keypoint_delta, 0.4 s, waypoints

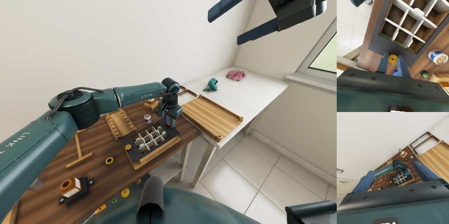R 136 22 306, -57 52 64, 82 40 41, 110. L 6 426 400, 0 100 0, -78 0 63, 25. Base. Camera 500, 0 66 75, 100 0 0

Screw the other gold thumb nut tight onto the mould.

R500500500 L500497500479500491519500510 B500500500
